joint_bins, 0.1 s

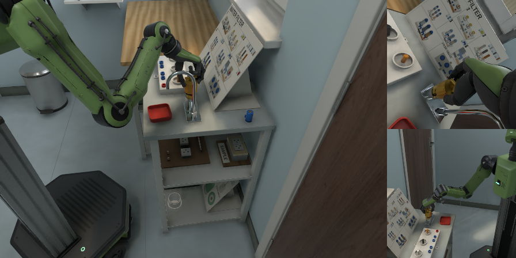R joints 9 26 116 -94 21, 483 -345 117, -9 -21 -97, 92 -39 0, 41, tips 15 19 124, 24 75 125, 7 75 125, -10 41 57. Torso joints 699. Base. Camera -195 -845 664, 59 42 -68, 59 -81 1

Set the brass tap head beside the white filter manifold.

136 124 124 126 121 70 128 128 128 128 128 128 128 128 128 128 128 128 128 128 128 128
